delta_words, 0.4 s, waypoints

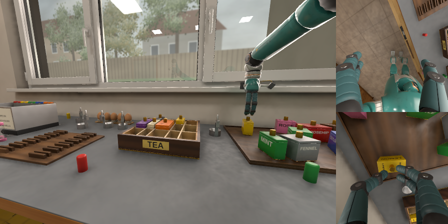R 376 90 575, -3 100 -3, -43 -4 -90, 18, tips 0 -18 145, 12 17 146, -12 17 147. L -378 -212 71, 0 100 0, 69 0 72, 126, tips 0 75 145, 12 -74 147, -12 -74 147. Base. Head -46 9. Camera 204, 0 16 99, 100 0 0

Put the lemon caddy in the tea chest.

R right 1 down 23 away 1 tipaway 0 close 13t500508500i500494500m500492499 L right 0
